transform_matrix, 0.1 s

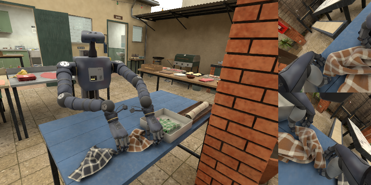R 728 -78 15, 2 0 -100, 99 13 2, 39, tips 15 20 124, 21 74 125, 4 74 125, -13 75 121, -27 77 109. L 777 87 15, 2 0 -100, -100 8 -2, 45, tips 15 -17 125, 21 -77 126, 4 -77 125, -13 -77 122, -28 -80 110. Base. Camera 1278 -371 529, -77 55 -32, 56 82 4
right matrix: -0.132 0.991 0.022 0.728 0.991 0.132 0.003 -0.078 0.000 0.022 -1.000 0.015; gripper: 0.039; thumb: 0.015 0.020 0.124; index: 0.021 0.074 0.125; middle: 0.004 0.074 0.125; ring: -0.013 0.075 0.121; little: -0.027 0.077 0.109
left matrix: -0.078 -0.997 0.017 0.777 -0.997 0.078 -0.003 0.087 0.002 -0.017 -1.000 0.015; gripper: 0.045; thumb: 0.015 -0.017 0.125; index: 0.021 -0.077 0.126; middle: 0.004 -0.077 0.125; ring: -0.013 -0.077 0.122; little: -0.028 -0.080 0.110
base: 0.000 0.000 0.000

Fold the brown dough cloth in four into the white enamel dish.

right matrix: -0.130 0.991 0.023 0.729 0.991 0.130 0.002 -0.079 -0.001 0.023 -1.000 0.010; gripper: 0.029; thumb: 0.015 0.025 0.124; index: 0.021 0.069 0.125; middle: 0.004 0.069 0.125; ring: -0.013 0.070 0.121; little: -0.027 0.073 0.109
left matrix: -0.077 -0.997 0.017 0.778 -0.997 0.077 -0.002 0.087 0.001 -0.017 -1.000 0.011; gripper: 0.035; thumb: 0.016 -0.022 0.125; index: 0.021 -0.071 0.126; middle: 0.004 -0.072 0.125; ring: -0.013 -0.072 0.122; little: -0.028 -0.077 0.110
